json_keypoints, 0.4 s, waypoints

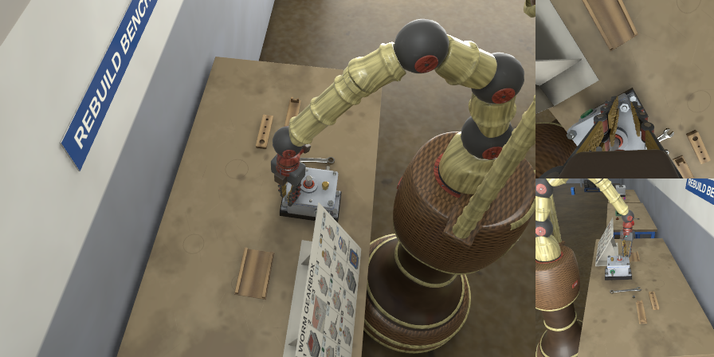R 463 314 151, 0 0 -100, 100 -7 0, 25. Base. Camera 61 962 1465, 32 -43 -85, -84 -54 -4
{"arm": {"points": [463.6, 313.9, 270.7, 440.9, 315.3, 150.7, 486.0, 312.1, 150.7]}, "base": [0.0, 0.0, 0.000]}

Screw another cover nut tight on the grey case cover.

{"arm": {"points": [463.4, 313.2, 270.7, 448.8, 296.2, 150.6, 477.9, 330.8, 150.7]}, "base": [0.0, 0.1, 0.000]}
